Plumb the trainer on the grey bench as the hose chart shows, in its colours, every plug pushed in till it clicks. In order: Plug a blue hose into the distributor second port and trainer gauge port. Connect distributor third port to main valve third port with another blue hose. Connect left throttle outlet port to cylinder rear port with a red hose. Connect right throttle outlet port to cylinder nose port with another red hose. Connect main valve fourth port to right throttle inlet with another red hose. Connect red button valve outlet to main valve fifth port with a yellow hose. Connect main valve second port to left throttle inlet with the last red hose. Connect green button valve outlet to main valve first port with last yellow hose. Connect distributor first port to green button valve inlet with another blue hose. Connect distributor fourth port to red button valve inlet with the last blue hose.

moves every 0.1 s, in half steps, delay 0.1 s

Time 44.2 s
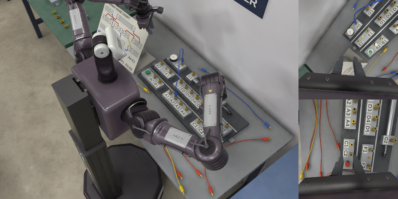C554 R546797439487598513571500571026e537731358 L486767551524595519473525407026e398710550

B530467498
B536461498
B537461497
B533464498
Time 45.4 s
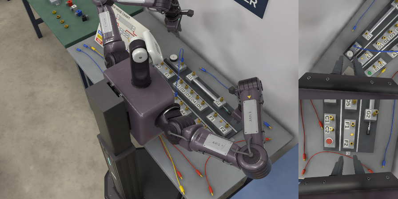C554 R580797431488598513571500570026e570731351 L521767544524595519472525407026e433710544

hold
hold
hold
hold
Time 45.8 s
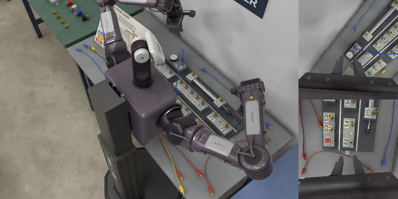C554 R581798431487598513571500570026e571731351 L523767544524595519472525407026e434710544

R520510508494500494500 L521514501502506508500
R542522518487502487500 L547530504506512517500
R554530524482502483500 L562546503508516525500e601452469
R559532525479502480500 L563554499511518526500e611456460
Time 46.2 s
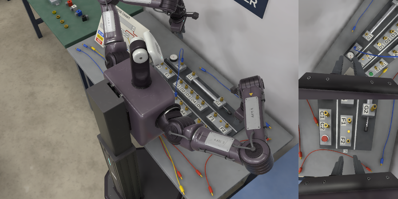C554 R585800433492599508572500570026e573727356 L527770544519596520467525409026e442707543

R561530525478502478500 L555558495511520528500e619476464
R562528524478502478500 L548566493511520528500e622496467
R567526525478500478500 L544574492511522528500e621512465
R569524524477500476500 L540578493511522528500e618524462
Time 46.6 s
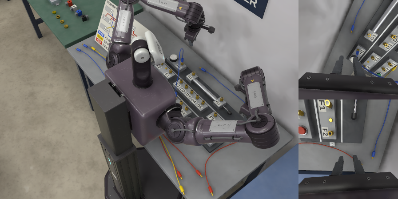C554 R599807439507599491573501569026e578719375 L541784544501597526449523417026e467700535

R568522522476502476500 L540578493511520528500e618534455
R566518521476502476500 L541576495511520528500
R566518521477500476500 L541576495509520529500
R563520519478500478500 L537574498509520529500
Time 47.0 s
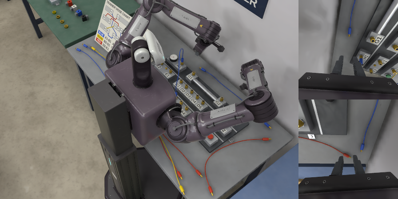C554 R615812444524593473573501568026e580717398 L550801542484592535432516429026e492707525

R554526516478500478500 L530568501511520526500
R542532514481500479500 L520564502510518524500
R526532508484500482500e492536574 L509554503509516520500
R509530503487500487500 L501542504507512515500
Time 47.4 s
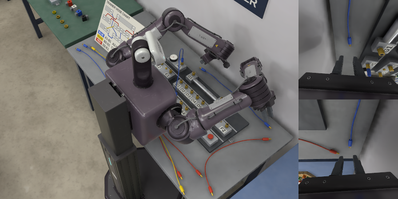C554 R627818447536584460573501568026e580723417 L557815542472586543421506439026e511722513

R500518500493500492500 L497522503504506507500
L494506502
L496500499500500500500
hold
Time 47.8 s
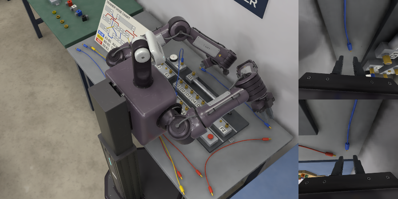C554 R629823448543578454574500568026e579727424 L558823543468581549417500445026e516728508

R498498501
hold
hold
L496498501
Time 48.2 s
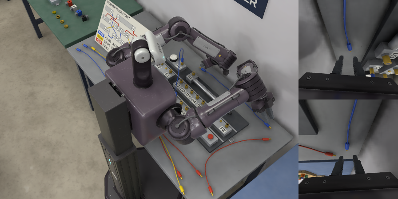C554 R629823448543578454574500568026e579727424 L558823543467581549417500445026e516729508

L497498503
hold
L496498501
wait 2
R497516499 L495516497
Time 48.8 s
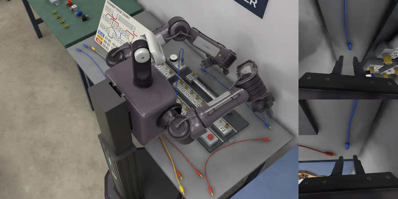C554 R629823448543578454574500568026e579727424 L558823543468581549417500445026e516729509

R499532498500502500500 L495532497
R499536498 L497538499
R500532500 L497534499
R497526499 L496528499
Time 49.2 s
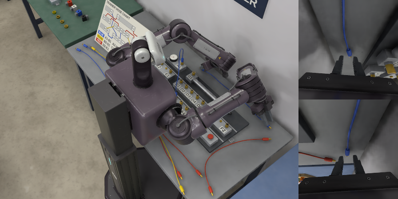C554 R630830448542578453574500567026e580731425 L558830543467581549417500445026e517732509

R496520499 L496520499
L496510499
hold
R497498499
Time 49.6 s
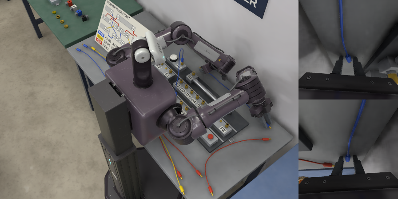C554 R630834448542578453574500567026e580734426 L558834543467581549417500445026e518736510

R497500499500500500474 L496500499500500500474
hold
hold
L498498501
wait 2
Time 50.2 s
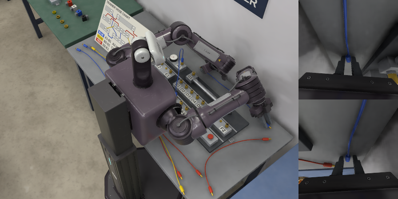C554 R630834448542578453574500567025e580734426 L558834543467581549417500445016e518736510

R496498499
hold
hold
hold
R492478502505502503500 L497484497495500497500
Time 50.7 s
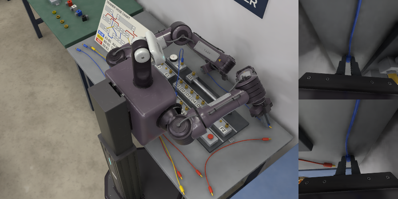C554 R630834448542578453574500567012e580734426 L558834543467581549417500445012e518736510

R487458506513504506500 L496468495489500493500
R483450506521506512500 L494460496481500487500
R477454507526506515500e505462444 L492460494475500483500
R474454511528508516500 L489456493472498480500
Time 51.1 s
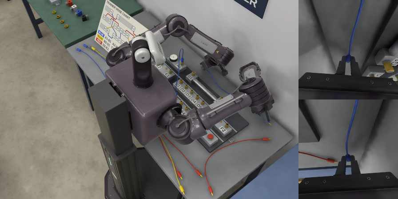C554 R627826449535585462576497564012e581728419 L558827542473587540417500445012e513729515

R468454512531508517500 L487452492470498478500
R464456514531508517500 L483446493470500478500
R461456515531508517500 L480440490470500480500
R457456516531508517500 L473436488470498480500
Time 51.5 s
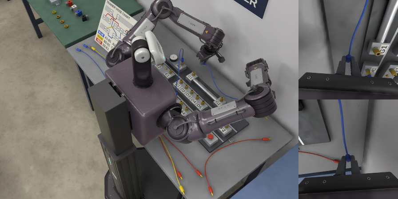C554 R622818451524595478580493559012e582721403 L556818541486596523417501444012e497718531

R453458517531508517500 L470434486470498480500
R450462520531508519500 L472430484470500480500
R448466521531508519500 L478426478470500480500
R445474524531508517500 L494424468470500480500
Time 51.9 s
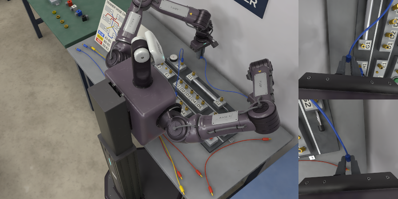C554 R610808456509600504585491552012e582721387 L550801537503600498417502444012e476713543

R444480527531508517500e498520448 L510426459470500480500
R442488529531508517500e497524451 L523432453470498480500
R440492530531508517500 L529438446470498480500
R438494531531508519500 L525448439470500480500
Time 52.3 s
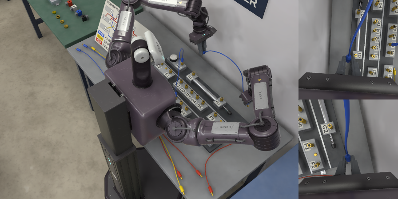C554 R600804461498597523589491545012e581726374 L552788529517596479418502443012e463714548

R440492530531508519500 L517454436470500480500
R442492529531506517500 L501460432470500478500e460534526
R442492529533506517500 L485466433470500478500
R440494530533508517500 L471474438470500478500
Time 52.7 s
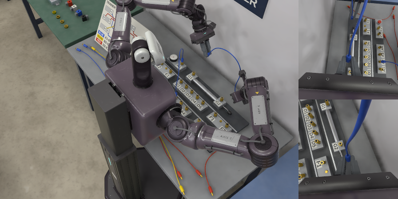C554 R587803468488588546592493538012e580735363 L556777515531586458418501442012e456720552

R444494529531508517500 L467478443470498480500
R449494525528506516500 L466484452473500481500
R457494522525506513500 L468488460476500485500
R464494518521506512500 L473490469479500488500
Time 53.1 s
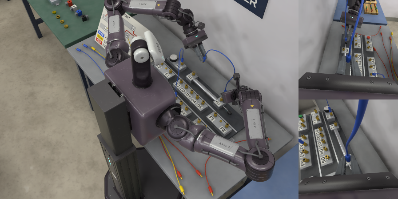C554 R574802475480571567595498531012e577743354 L548772502544567440419501441012e443732557

R473494513516504510500 L477492476484500490500
R485496507510502505500 L487496485492500494500
hold
hold
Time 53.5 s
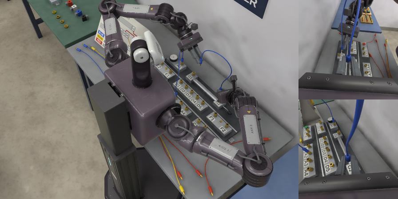C554 R569801478478563575596500528012e576747351 L545771498548559435419500441012e435739558

hold
R497498499
hold
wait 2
L499500498
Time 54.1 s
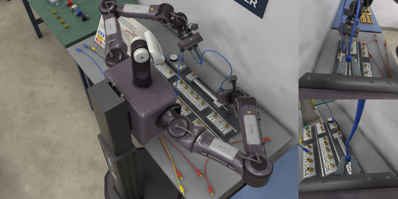C554 R570801478478563575596500528012e575747351 L545771498548559435419500441012e435739558

B496500502
B486499508
B472498516
B458497523
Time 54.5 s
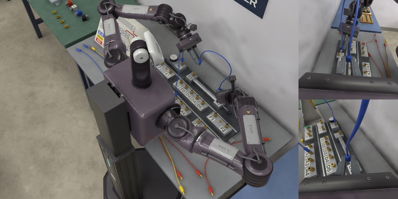C554 R568801478477563574596501529012e574747350 L544772498548559435420499440012e432739556

L487494494501500497500 B448497529
B442497532
B442496532
B447496530
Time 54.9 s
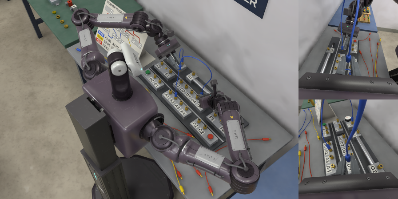C554 R543800470471563572593500538012e564747345 L516771487555559440426501433012e405739539

L506502500 B455497526
B466498519
B481499511
hold
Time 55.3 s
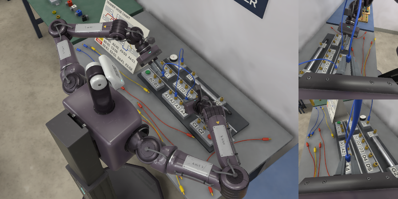C554 R526801463466563570590500544012e555747341 L499771479559559444431501428012e382739520

hold
hold
hold
hold
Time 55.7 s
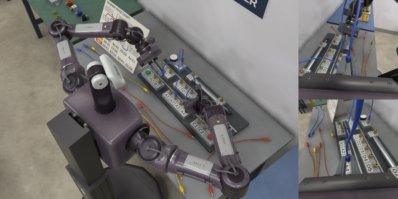C554 R527801465465563569589501545012e555747340 L500772480558559444431500428012e380739519

hold
hold
hold
hold
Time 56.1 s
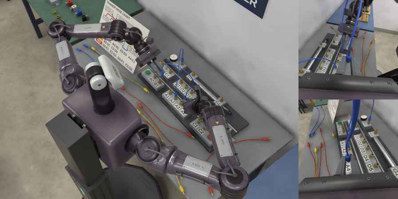C554 R526801464465563570590500545012e555747340 L499771479559559444431501428012e380739519

hold
hold
hold
R497500505 L510498524
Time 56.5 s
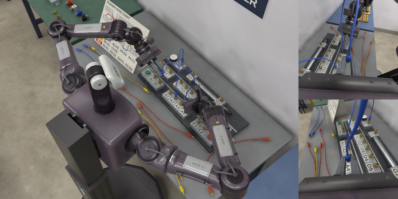C554 R526801464465563569589500545012e555747340 L499771479559559444431500428012e380739519

R497504511 L521502552
R499506517 L522526567
R497508518 L515550565500498500500
R495506516 L508572556
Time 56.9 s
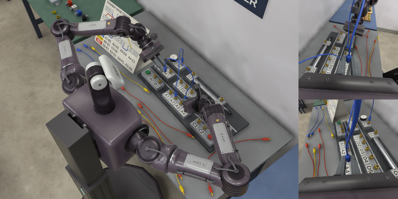C554 R526802467465563569589500545012e556746343 L503775490558559444431500428012e383739520

R494506515502500499500 L506586544e518518509
R494508515 L511592532e525518511
R492510515 L518592524e533520512
R492510515 L537588511500500500500e555516514
